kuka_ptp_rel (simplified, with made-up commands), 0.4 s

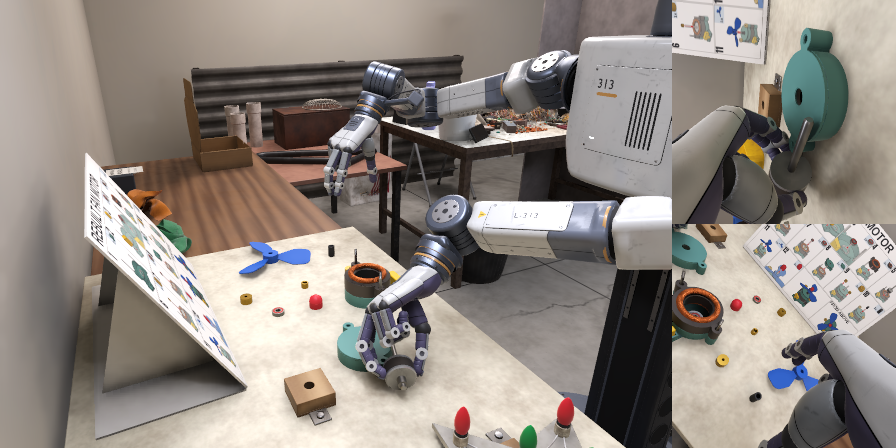R joints 50 65 -39 117 67 -74 23, 529 -283 161, 0 0 -100, 94 34 1, 96, tips 16 -11 123, 24 104 125, 6 105 126, -10 40 66, -22 39 60. L joints 75 21 -97 86 24 -82 45, 657 121 28, 21 61 -76, -95 33 0, 36, tips 15 -21 124, 24 -72 125, 7 -72 125, -10 -41 58, -21 -41 53. Torso joints 666. Base. Camera 942 578 462, -36 -85 -38, -92 40 -2

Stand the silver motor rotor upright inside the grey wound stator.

R: PTP_REL {A1 0.16, A2 -0.08, A3 0.01, A4 -0.07, A5 0.06, A6 -0.17, A7 -0.02}
L: PTP_REL {A1 4.15, A2 1.63, A3 3.72, A4 3.17, A5 5.88, A6 -1.56, A7 -2.32}
L: GRIP(21.1)
L: SET_ring({ring_x -0.9, ring_y -0.7, ring_z -0.4})
L: SET_little({little_x -0.2, little_y -0.6, little_z -1.0})
SET_torso({t1 -1.0})
